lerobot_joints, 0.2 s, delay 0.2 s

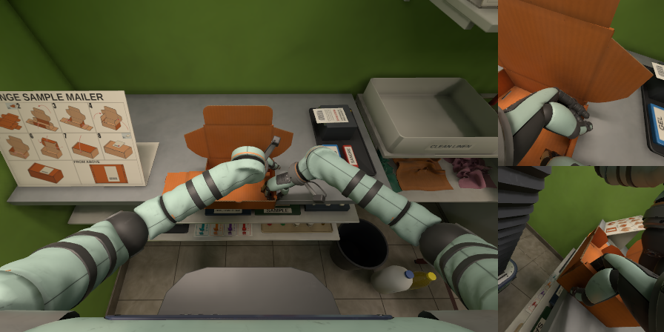R joints 28 32 -44 92 91 -72 -29, 385 -77 906, 0 4 -100, 4 100 4, 6, tips 13 32 103, 18 49 105, 3 51 105. L joints 35 10 -51 90 35 -84 151, 460 -81 967, 16 -75 -64, -69 -55 47, 2, tips 13 -30 104, 17 -49 106, 4 -42 102. Torso joints 404. Base. Head 0 54. Camera 69 0 1526, 57 0 -82, 0 -100 0
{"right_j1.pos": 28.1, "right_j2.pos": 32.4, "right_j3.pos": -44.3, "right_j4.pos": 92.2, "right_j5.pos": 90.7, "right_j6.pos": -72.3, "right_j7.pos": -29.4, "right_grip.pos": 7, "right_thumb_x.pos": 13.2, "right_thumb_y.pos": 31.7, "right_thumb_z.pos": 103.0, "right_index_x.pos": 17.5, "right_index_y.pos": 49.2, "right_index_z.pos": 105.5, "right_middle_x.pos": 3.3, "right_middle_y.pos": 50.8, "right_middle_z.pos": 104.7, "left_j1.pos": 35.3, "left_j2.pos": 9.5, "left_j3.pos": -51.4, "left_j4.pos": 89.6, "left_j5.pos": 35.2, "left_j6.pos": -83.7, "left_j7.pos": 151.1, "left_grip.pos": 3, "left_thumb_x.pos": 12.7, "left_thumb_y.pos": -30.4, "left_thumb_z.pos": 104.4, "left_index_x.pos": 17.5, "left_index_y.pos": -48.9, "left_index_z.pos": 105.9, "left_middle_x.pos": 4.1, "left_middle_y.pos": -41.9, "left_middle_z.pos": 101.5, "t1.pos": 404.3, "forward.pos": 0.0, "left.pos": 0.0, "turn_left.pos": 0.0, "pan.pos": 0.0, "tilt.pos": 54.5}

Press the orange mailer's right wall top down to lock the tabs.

{"right_j1.pos": 28.2, "right_j2.pos": 32.4, "right_j3.pos": -44.3, "right_j4.pos": 92.0, "right_j5.pos": 90.9, "right_j6.pos": -72.4, "right_j7.pos": -29.6, "right_grip.pos": 0, "right_thumb_x.pos": 13.3, "right_thumb_y.pos": 38.8, "right_thumb_z.pos": 101.0, "right_index_x.pos": 17.4, "right_index_y.pos": 43.0, "right_index_z.pos": 103.5, "right_middle_x.pos": 3.7, "right_middle_y.pos": 48.9, "right_middle_z.pos": 104.0, "left_j1.pos": 35.2, "left_j2.pos": 9.3, "left_j3.pos": -51.7, "left_j4.pos": 88.8, "left_j5.pos": 35.0, "left_j6.pos": -83.0, "left_j7.pos": 151.1, "left_grip.pos": 14, "left_thumb_x.pos": 12.8, "left_thumb_y.pos": -30.1, "left_thumb_z.pos": 104.4, "left_index_x.pos": 17.4, "left_index_y.pos": -48.9, "left_index_z.pos": 105.9, "left_middle_x.pos": 1.9, "left_middle_y.pos": -59.0, "left_middle_z.pos": 108.9, "t1.pos": 403.9, "forward.pos": -0.1, "left.pos": 0.1, "turn_left.pos": 0.0, "pan.pos": 0.0, "tilt.pos": 54.5}
